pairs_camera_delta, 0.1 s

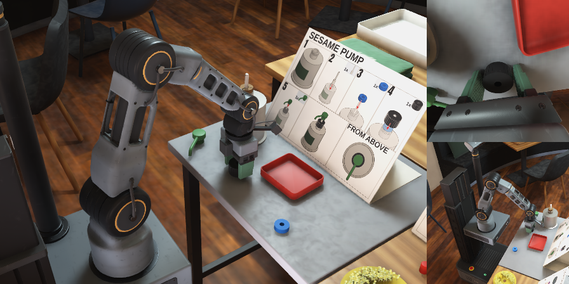R 65 61 1361, 2 80 60, 49 52 -70, 57. Base. Camera 885, -1 -80 -60

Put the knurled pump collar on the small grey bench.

position x=+0 y=+0 z=+0 rotation rx=+0.0 ry=+0.0 rz=-0.1 grip=+11 | base forward=+0 left=+0 turn_left=+0.0
